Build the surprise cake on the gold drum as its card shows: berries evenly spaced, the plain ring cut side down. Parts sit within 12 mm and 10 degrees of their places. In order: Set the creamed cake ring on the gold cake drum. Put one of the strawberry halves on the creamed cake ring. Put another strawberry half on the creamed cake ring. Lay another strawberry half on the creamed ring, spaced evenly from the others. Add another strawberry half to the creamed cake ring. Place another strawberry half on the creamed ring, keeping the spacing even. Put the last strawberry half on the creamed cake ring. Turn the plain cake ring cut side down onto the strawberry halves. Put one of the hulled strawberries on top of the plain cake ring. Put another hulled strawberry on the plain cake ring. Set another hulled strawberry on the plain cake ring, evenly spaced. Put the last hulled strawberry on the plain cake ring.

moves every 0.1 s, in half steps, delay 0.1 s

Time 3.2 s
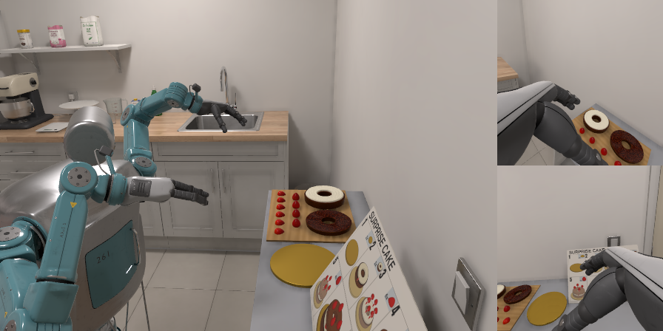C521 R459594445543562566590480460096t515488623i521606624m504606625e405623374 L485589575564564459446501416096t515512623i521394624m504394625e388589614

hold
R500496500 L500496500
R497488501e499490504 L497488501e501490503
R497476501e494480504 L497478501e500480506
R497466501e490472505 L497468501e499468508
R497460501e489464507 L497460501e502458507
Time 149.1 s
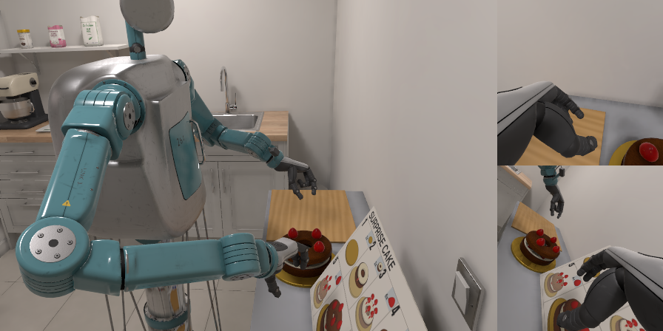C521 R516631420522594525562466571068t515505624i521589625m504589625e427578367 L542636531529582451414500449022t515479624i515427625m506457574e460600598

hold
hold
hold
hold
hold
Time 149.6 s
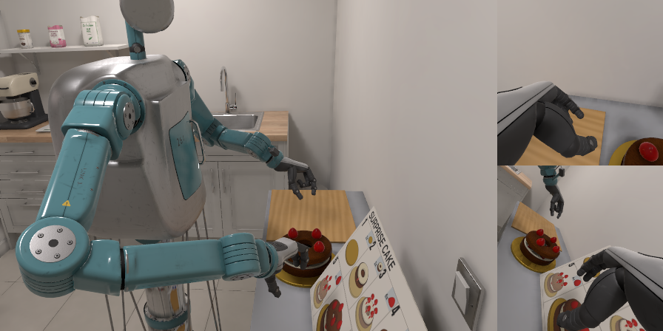C521 R516631420522594525562466571068t515505624i521589625m504589625e427578367 L542636531529582451414500449022t515479624i515427625m506457574e460600598

done
